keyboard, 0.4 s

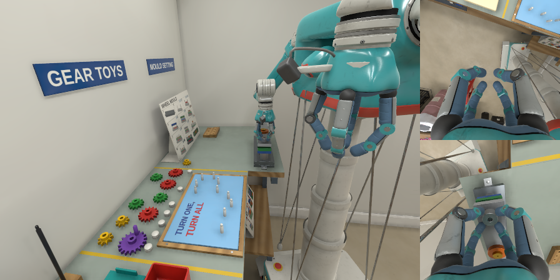R 220 341 841, 1 100 0, -42 1 91, 29, tips 0 -22 123, 21 0 123, 0 21 124, -21 0 123. L 180 127 266, -1 100 0, -76 0 65, 21, tips 0 18 123, 18 0 123, 0 -17 123, -17 0 123. Base. Camera 477, -3 37 93, 100 7 0

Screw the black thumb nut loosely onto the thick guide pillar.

R> a6 r19 w39 q28 z16 thumb 0 -3 0 index 3 0 0 middle 0 4 0 ring -3 0 0
